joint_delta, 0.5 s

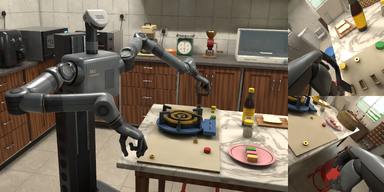R joints 32 78 -31 116 85 -56 -4, 564 -250 123, 0 -1 -100, 71 70 0, 30, tips 17 23 123, 26 70 125, 6 70 124, -13 40 66. L joints 81 136 -115 111 77 -28 37, 343 688 111, 0 0 -100, -82 -58 0, 31, tips 15 -14 124, 26 -79 125, 6 -45 64, -14 -42 57. Torso joints 560. Base. Camera 1270 -1042 681, -61 74 -29, 77 64 2

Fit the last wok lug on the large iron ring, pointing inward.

R500500500500500500500501t500500500i500500500m500500500r500500500 L561567567595711415140485t508465491i497535489m500500500r500499500 B500500500
